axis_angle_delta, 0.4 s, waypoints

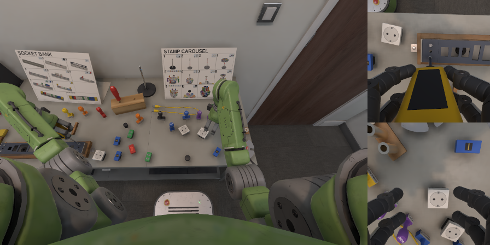R 466 -160 125, 0 0 -100, -84 54 0, 64, tips 18 -40 147, 18 40 146, -18 40 146, -18 -40 146. L 404 537 180, 0 -2 -100, 0 100 -2, 33, tips 18 25 146, 18 -24 145, -18 -22 145, -18 29 145. Base. Camera 97 -2 805, 49 -1 -87, -2 -100 0

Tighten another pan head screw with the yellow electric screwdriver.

right position: 0.0 0.1 0.0; rotation: -0.91 0.41 -0.02 0.1; gripper: 6.4; thumb: 0.0 -0.1 0.0; index: 0.0 0.0 0.0; middle: 0.0 0.0 0.0; ring: 0.0 0.0 0.0
left position: -0.2 0.0 -0.6; rotation: -0.85 0.53 -0.07 0.3; gripper: 1.9; thumb: 0.0 -3.9 -2.0; index: 0.3 5.2 -4.0; middle: 0.3 4.8 -3.3; ring: 0.4 -3.9 -1.6
base: 0.0 0.0 0.0
